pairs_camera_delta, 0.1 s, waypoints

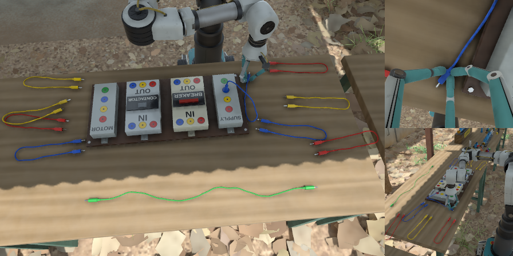R 221 -199 1059, 3 44 90, -99 -14 10, 7, tips 0 -12 198, 7 6 198, -5 6 197. Base. Camera 876, -2 -44 -90

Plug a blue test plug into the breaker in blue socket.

position x=-3 y=+2 z=+5 rotation rx=+0.3 ry=-0.5 rz=+0.4 grip=-7 thumb thumb_x=+0 thumb_y=+14 thumb_z=-5 index index_x=-10 index_y=-12 index_z=-5 middle middle_x=+5 middle_y=-13 middle_z=-4 | base forward=+0 left=+0 turn_left=+0.0
